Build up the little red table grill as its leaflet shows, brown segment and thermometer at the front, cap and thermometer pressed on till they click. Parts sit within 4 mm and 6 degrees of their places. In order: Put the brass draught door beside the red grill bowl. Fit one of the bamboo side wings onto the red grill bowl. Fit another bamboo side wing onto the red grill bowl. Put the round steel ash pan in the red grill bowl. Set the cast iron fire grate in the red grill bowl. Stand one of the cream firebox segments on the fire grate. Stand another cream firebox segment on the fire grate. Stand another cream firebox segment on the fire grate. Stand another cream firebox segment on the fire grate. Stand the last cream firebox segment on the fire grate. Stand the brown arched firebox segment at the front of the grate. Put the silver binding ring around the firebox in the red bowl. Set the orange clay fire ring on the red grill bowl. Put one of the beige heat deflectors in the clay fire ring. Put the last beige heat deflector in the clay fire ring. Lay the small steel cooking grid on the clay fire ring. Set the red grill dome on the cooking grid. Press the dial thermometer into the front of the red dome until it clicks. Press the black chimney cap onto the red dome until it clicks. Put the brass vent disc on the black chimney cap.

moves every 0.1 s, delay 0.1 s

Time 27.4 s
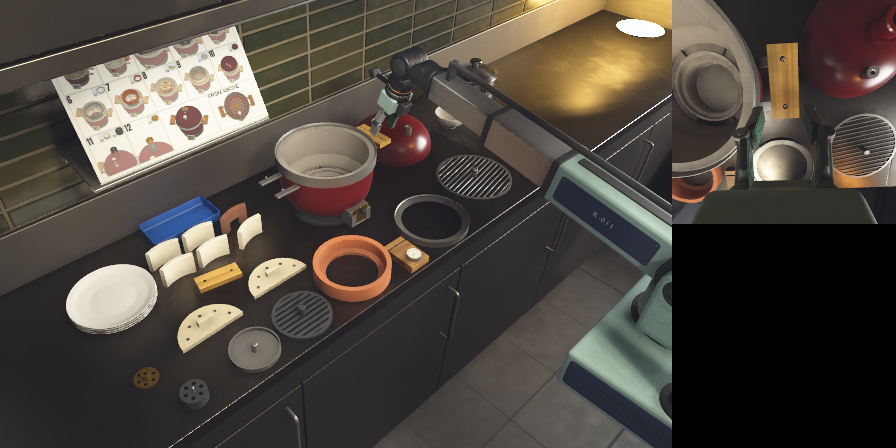C540 R531705594478594527575499566051e559655560

R459489460498483497500
R452492453498481497500
R449493449498480497500
R448493448498479497500
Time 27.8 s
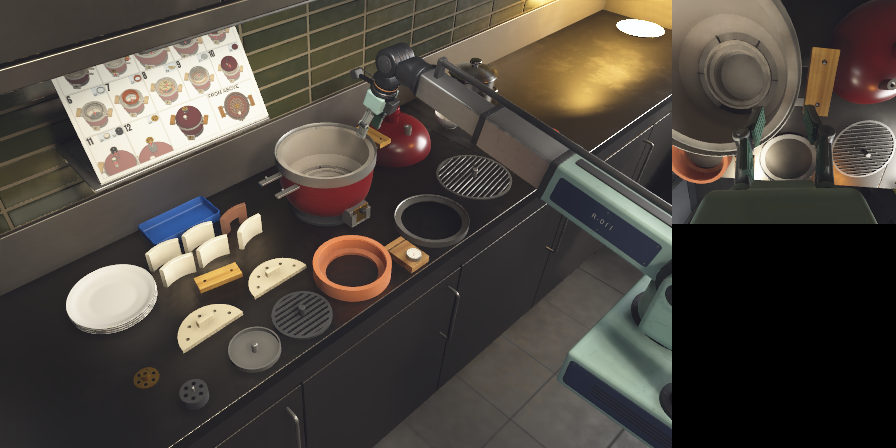C540 R517701581477595521561497579051e545650550

R448494447498478498500
R447494447498478498500
R447496447498478499507
R447497448498479499500
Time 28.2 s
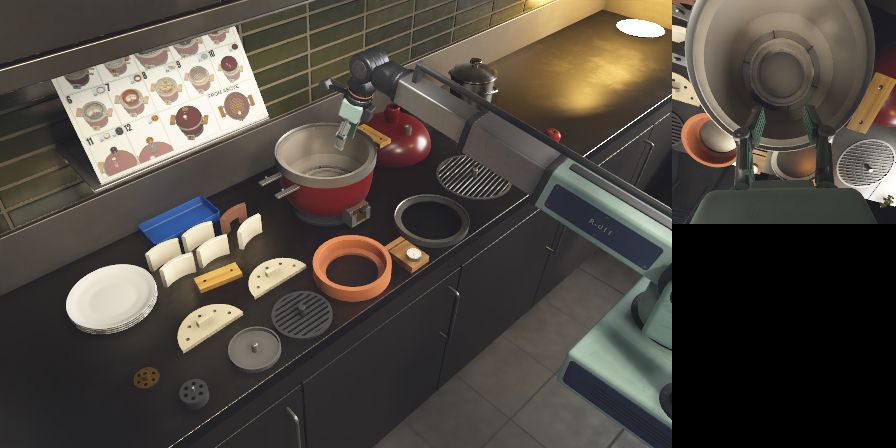C540 R503699566476596514543497590051e535649542

R447501448498479499500
R448504448499478500500
R448509448499478500500
R448514449499478501500
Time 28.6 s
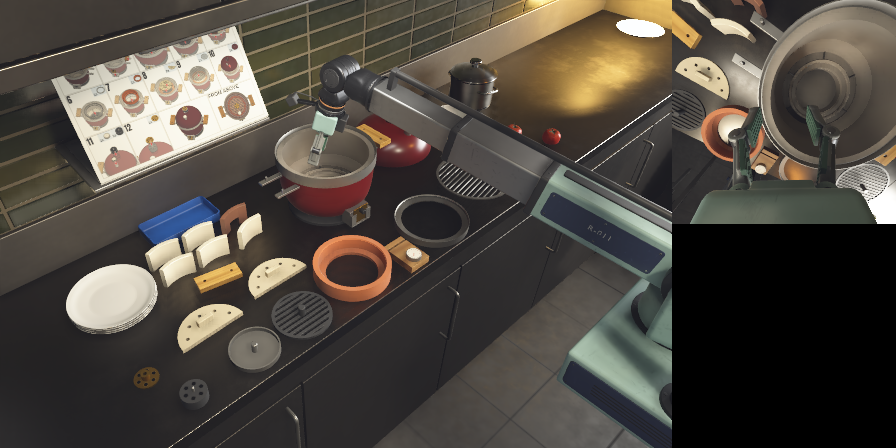C540 R486699549475597507520499598058e520648531

R449519450499479501500
R450525452499479501500
R451529453498479502500
R452532454498479502500
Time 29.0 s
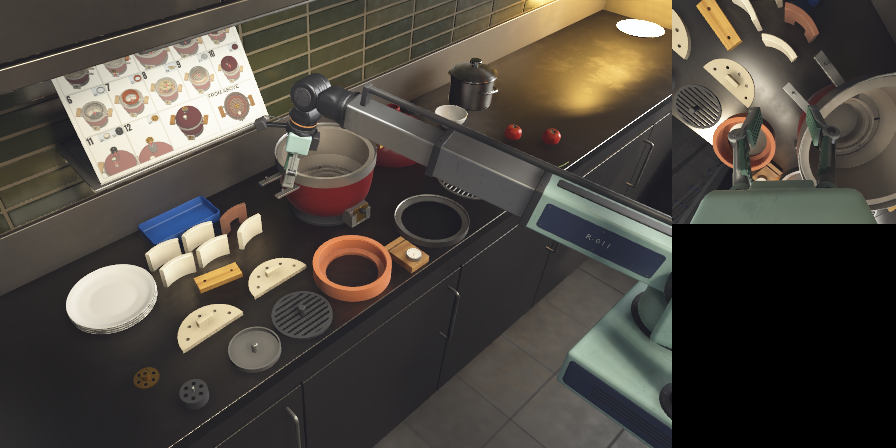C540 R467705530474596499493500600058e502655518

R453535456499480503500
R454539456499480503500
R456542458499481503500
R458546460498481503500
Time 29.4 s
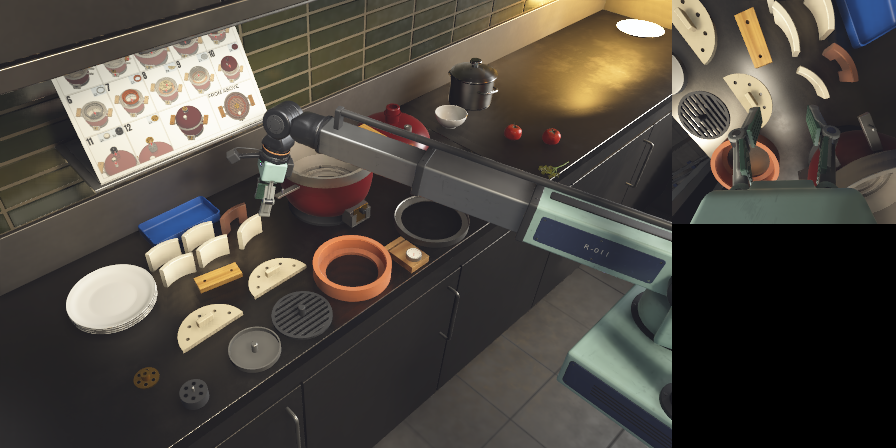C540 R454715518472596492473500596058e492663511

R461548464498483504500
R466550469499485504500
R474549476499488503500
R483542484
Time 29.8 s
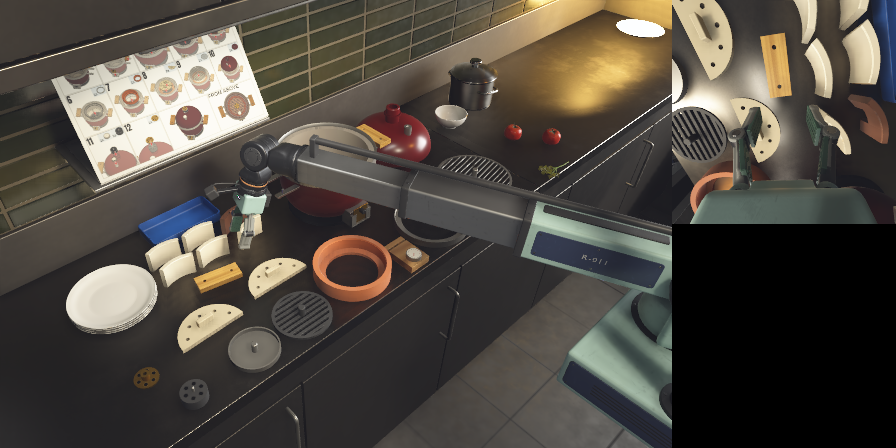C540 R440733504471594484453500588058e478681503

R491532492500496501500
R496520496
R499512498
hold
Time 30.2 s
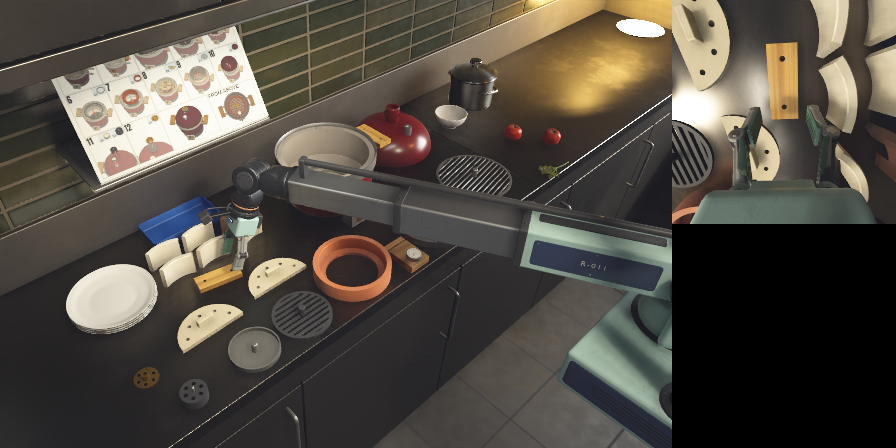C540 R436742501471594483448500586058e476688502

hold
hold
R500503500
R500506500
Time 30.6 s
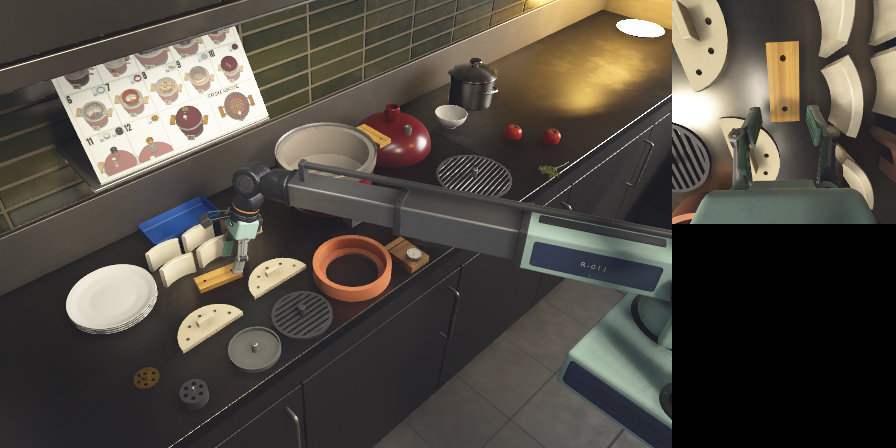C540 R436744501471594483448500586058e476689502

R500513501
R500517501
R500518501499500500500
R500514500
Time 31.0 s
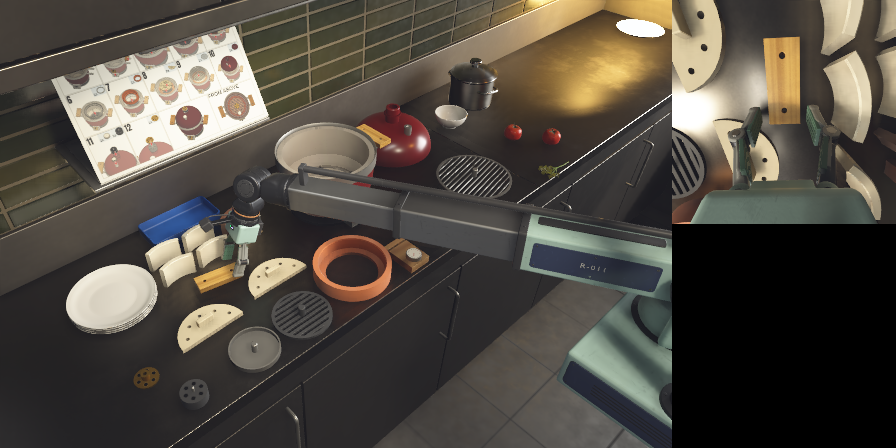C540 R436748501471594483448500586058e476692502

R500509500
hold
hold
R500500500500500500460
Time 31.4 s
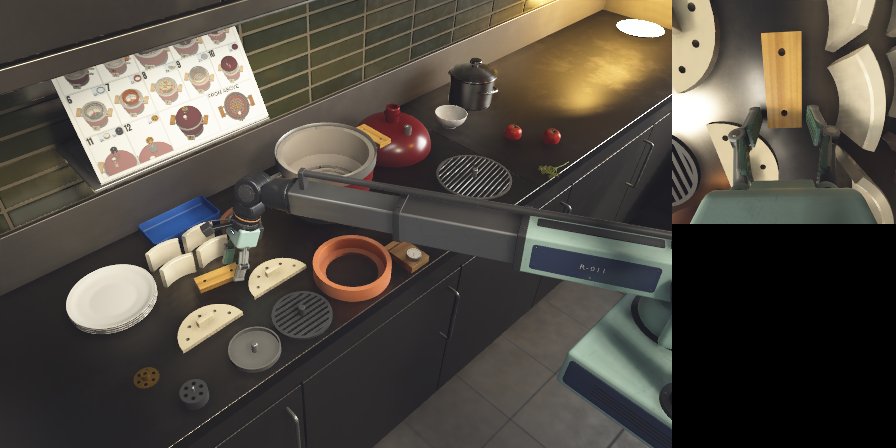C540 R436751501471594482448501586058e476695503

R500500500500500500460
R500500500500500500460
R500500500500500500460
R500500500500500500490
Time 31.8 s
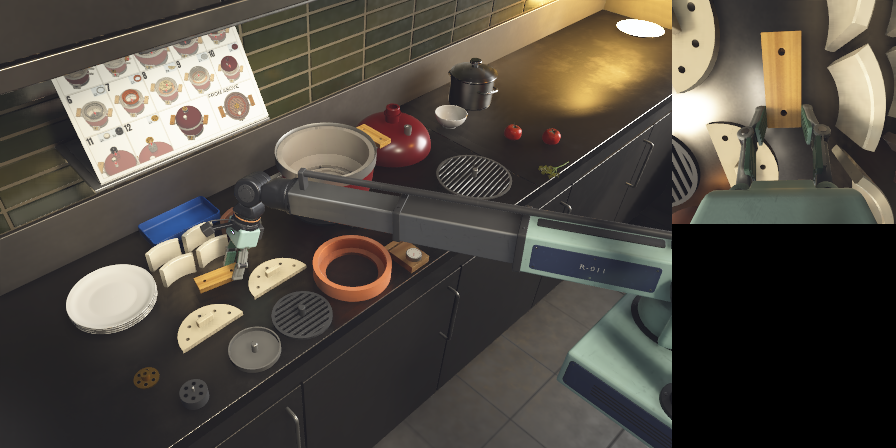C540 R436751501471594482448501586043e476695503

R500500500500500500490
R500500500500500500490
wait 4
R500493500
R500485500
R503469501501502500500
R508456502501506499500
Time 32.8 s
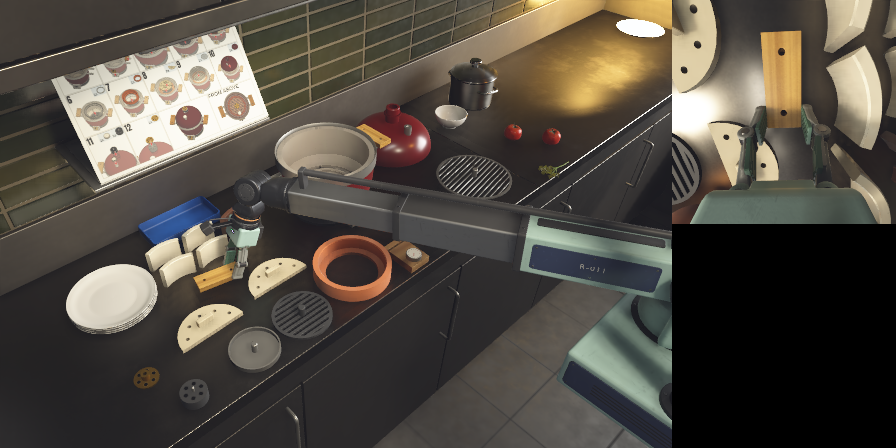C540 R436749501471594482448501586043e476694503

R517446506502514497500
R525441511502522496500
R530441520502530495500
R533444528502536496500
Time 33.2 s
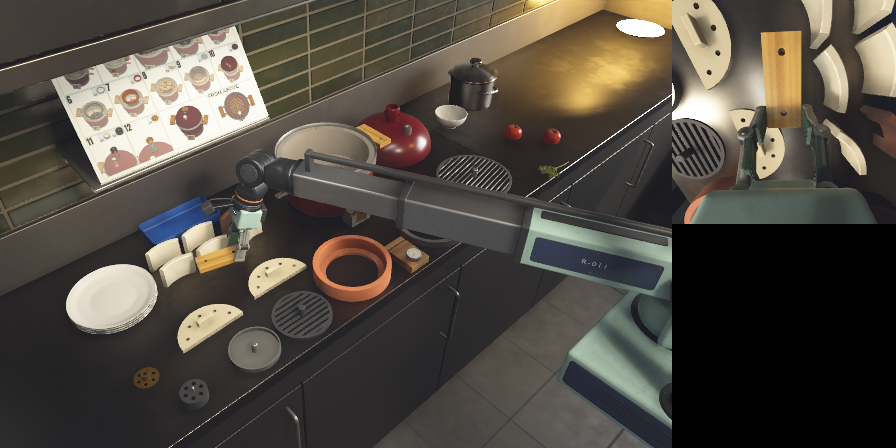C540 R440733503471595487459500591043e480679501

R533449535501540497500
R533455540500543498500
R531460543500544499500
R530464544500544501500
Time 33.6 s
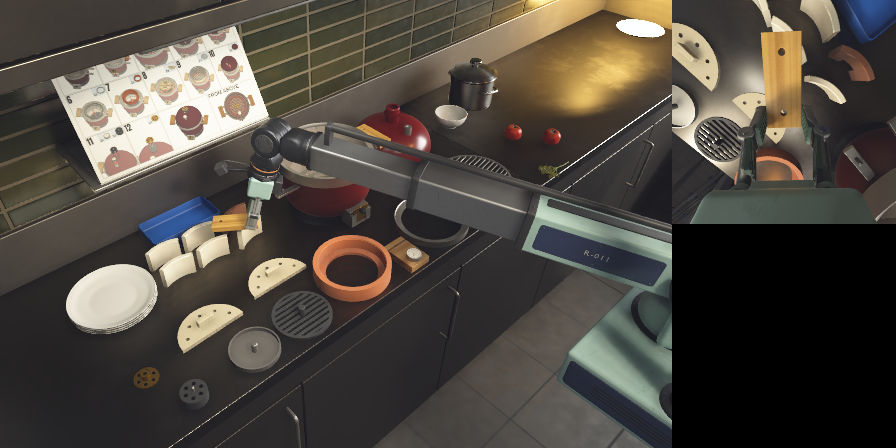C540 R451716513472596500501500600043e490664503

R530469544501544502500
R529473542502542503500
R525481538502538504500
R521489533503532504500
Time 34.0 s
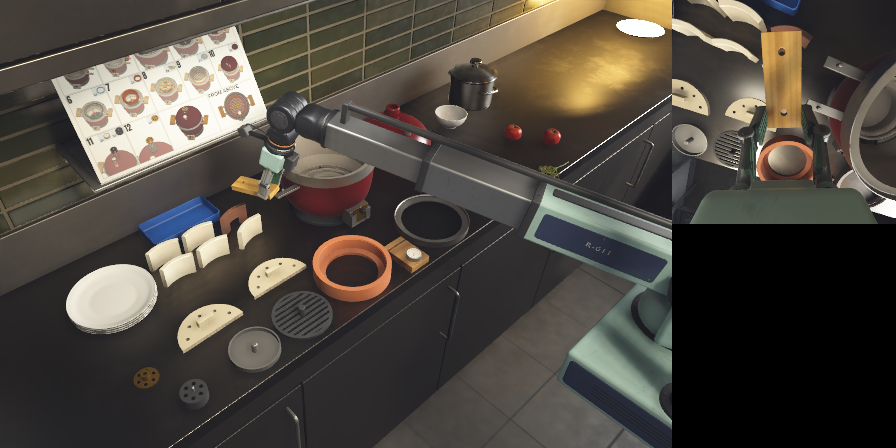C540 R461705527475596514548500588043e497654509

R515500524503523504500
R510510515502515503500
R505518508
R502522504501504501500
